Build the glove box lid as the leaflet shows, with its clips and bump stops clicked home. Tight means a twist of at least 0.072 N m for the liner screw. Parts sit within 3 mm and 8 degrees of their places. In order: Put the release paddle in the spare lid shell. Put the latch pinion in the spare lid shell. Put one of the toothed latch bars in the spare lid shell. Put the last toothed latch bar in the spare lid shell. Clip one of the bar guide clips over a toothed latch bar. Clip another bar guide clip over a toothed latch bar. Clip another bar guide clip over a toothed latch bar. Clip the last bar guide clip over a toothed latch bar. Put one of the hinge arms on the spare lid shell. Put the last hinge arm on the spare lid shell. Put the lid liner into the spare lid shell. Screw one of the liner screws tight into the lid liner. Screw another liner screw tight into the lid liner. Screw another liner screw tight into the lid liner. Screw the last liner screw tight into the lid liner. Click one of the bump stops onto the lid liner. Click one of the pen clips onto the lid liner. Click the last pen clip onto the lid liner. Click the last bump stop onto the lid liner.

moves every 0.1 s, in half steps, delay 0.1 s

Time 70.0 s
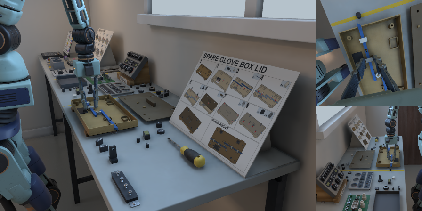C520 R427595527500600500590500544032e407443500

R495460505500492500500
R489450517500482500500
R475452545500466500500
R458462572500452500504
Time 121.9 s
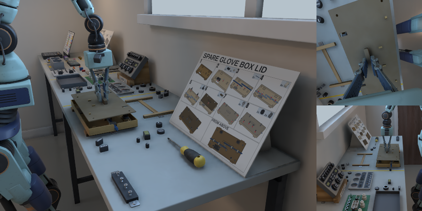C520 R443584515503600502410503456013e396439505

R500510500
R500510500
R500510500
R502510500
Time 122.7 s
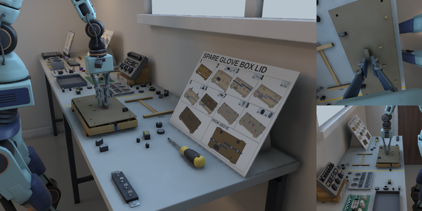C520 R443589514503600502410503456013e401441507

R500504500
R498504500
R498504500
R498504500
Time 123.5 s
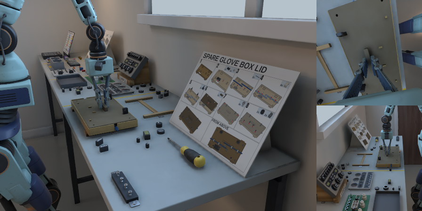C520 R443591514501600500410501456013e403443509

hold
hold
R500500500
hold
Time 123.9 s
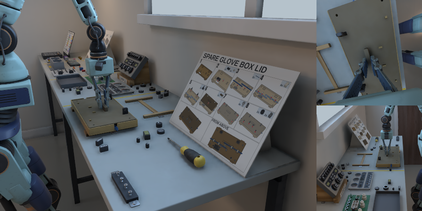C520 R443591514501600500410501456013e403443508

hold
hold
R500500500502500500500
hold
hold
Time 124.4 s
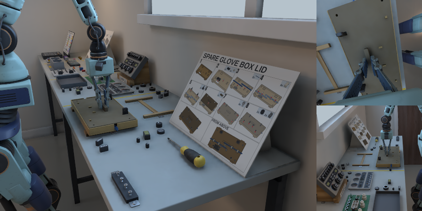C520 R443591514501600500410501456013e403443508

R498500500
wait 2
R500502500
R502504500
R502506500
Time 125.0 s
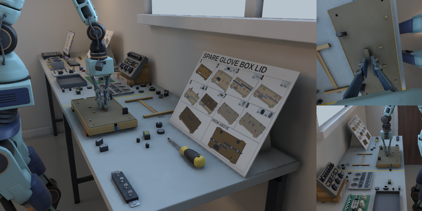C520 R443591514501600500410501456013e403443508

hold
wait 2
R500504500
R498502500
R498500498
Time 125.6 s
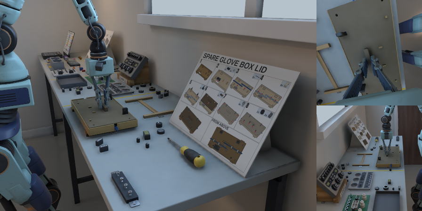C520 R443591514501600500410501456013e403443508

R500500498
hold
R502500498
hold
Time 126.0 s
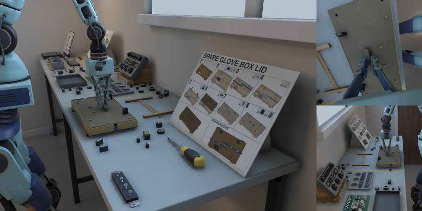C520 R443591514501600500410501456013e403443508

R502500500
R504500503
hold
R502500502
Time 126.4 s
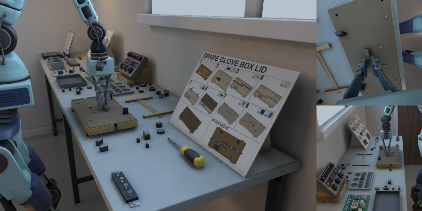C520 R444591514500600500410501456013e403443508

hold
R501500504
hold
R499500504
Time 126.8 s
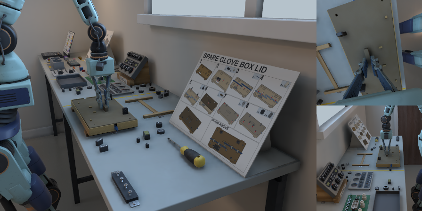C520 R443591515500600500410500456013e403443508

hold
R500500502
R500500500
R498500500
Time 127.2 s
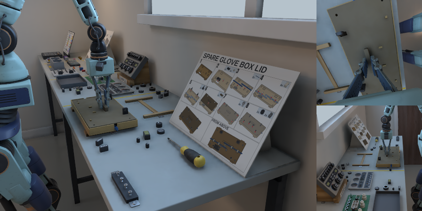C520 R443591515500600501410501456013e403443508

hold
R498500498498500500500
R498500498
R498500498
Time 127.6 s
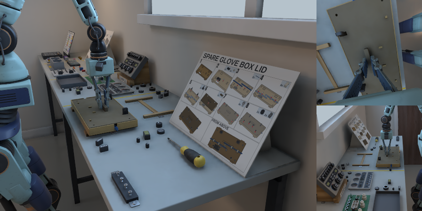C520 R443591515500600501410501456013e403443508

hold
R500500498
R502500498
R502502498
R502504498
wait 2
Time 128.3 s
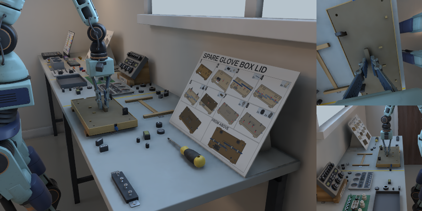C520 R443591515500600501410500456013e404443508

R502502498498500498510
R502502498498500498509
R500502500
R498502502498500500500
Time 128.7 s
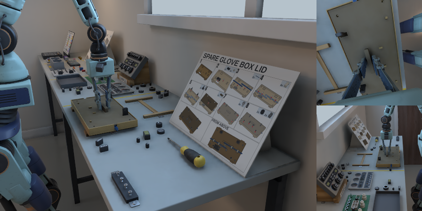C520 R443592514500600501410501456023e404443508

hold
R500500500
hold
hold
R500490500
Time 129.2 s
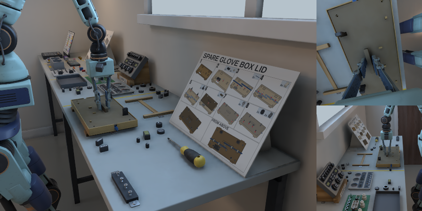C520 R443592515500600500410501456023e404443509

R500478498
R502464490500494500500
R508454475500486500500
R519460444500474500500
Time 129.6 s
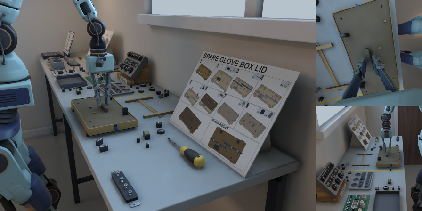C520 R444585512501600500412501452023e398440505

R528474413500460500496
R535488394500450500500
R536496386498442500500
R537500380498436500500
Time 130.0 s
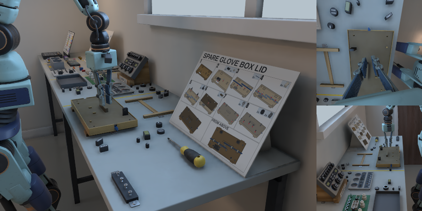C520 R451581490501600501435501424019e399439495

R537502382498432500500
R537502382498428500500
R537500382498424498500
R537500382498422498500
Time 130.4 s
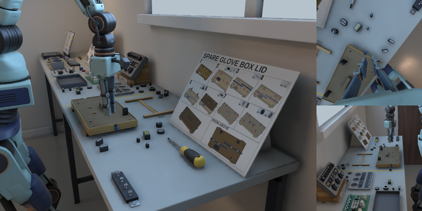C520 R459581464500600501483501401018e406443481

R537500384498424500500
R539500385496424497500
R539500385498424498500
R537500382498424498500
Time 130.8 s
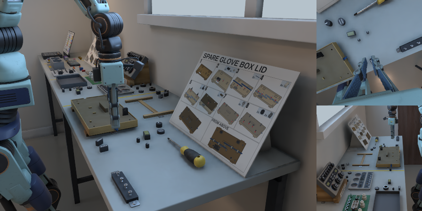C520 R467581439500600501540501408019e410449466

R537502382498424498500
R537500384498426498500
R537500384498430498500
R537500382498432498500
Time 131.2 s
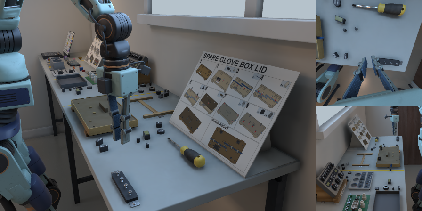C520 R474581413500600501583501444019e413460449

R537502384498438498500
R536510390496446497500
R532522402496454497500
R523536431498464498500
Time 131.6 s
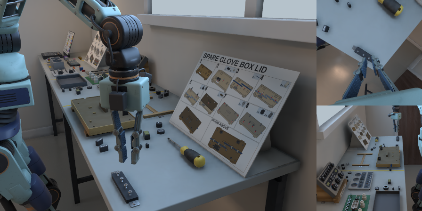C520 R481583389500600501598500482019e417477434

R514544462498476498500
R508538485
R505526497
R502512500498500500500
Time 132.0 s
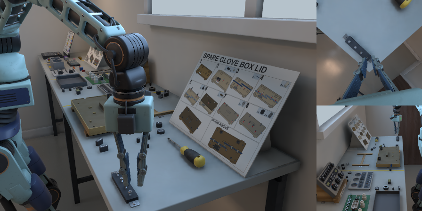C520 R483591384500600501600500493019e419485431

hold
R500500500
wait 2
R500502500
R496506501
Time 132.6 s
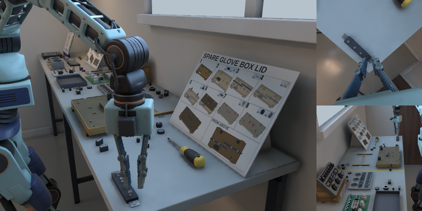C520 R483592384500600500600500493018e419485431

R489512502
R486514502
R489518502
R494520501
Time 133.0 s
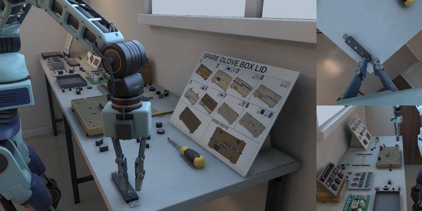C520 R481595384500600500600500493019e418484430

R496518501
R498510500
R500504500
hold
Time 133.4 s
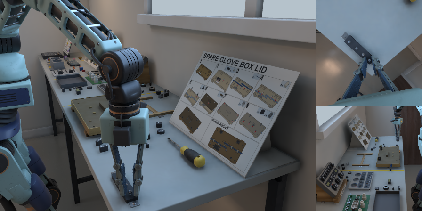C520 R481598384500600500600500493019e418485430

hold
hold
R500500500500500500482
hold
hold
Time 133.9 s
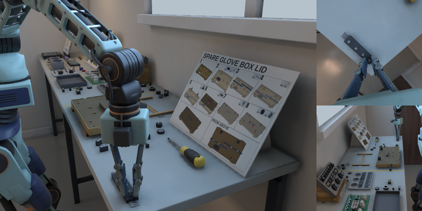C520 R481598384500600500600500493009e418485430

hold
hold
hold
hold
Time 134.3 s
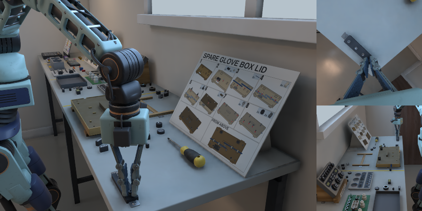C520 R481598384500600500600500493008e418485430

hold
R500492500
R500480500500498500500
R500460502500496500500
R499446506500494500500
R498434528500486500500
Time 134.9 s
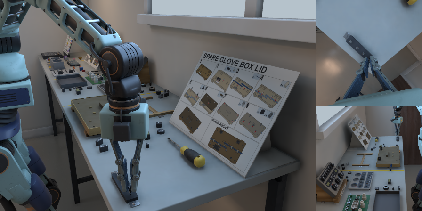C520 R481592384501600500600499495008e417481431

R495434558500478500500
R492452588500470502500
R491476610502466502500e478442537
R491492620502462502500
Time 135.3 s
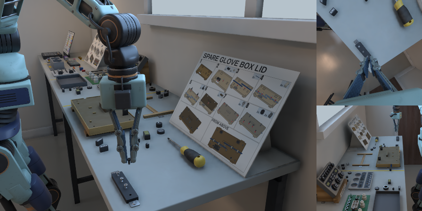C520 R479580399500600499599500513008e412466439

R489498618500458500500
R489500620500456500500
R489500620502456502500
R489500620502456502500
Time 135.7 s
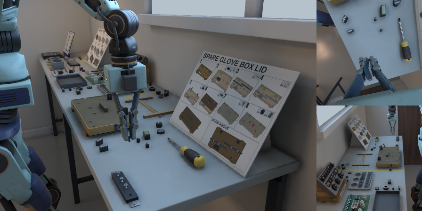C520 R477579425501600499590500544008e409457449

R489500622502454500500
R489498620500456500500
R491500620500458500500
R491500620500460500500
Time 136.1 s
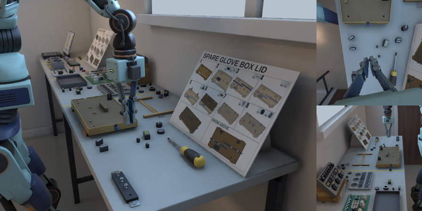C520 R475579452500600499570500571008e409452458

R489502618502462500500
R489506610502466502500
R492512600502472500500
R494526574500482500500
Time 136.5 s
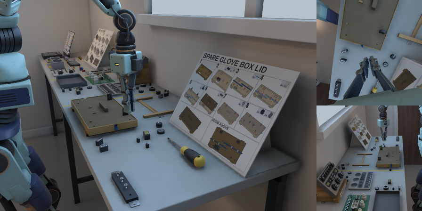C520 R473580477500600499548501588008e411450466

R495536544500488500500
R499532518502494500500
R499522504
R500512500
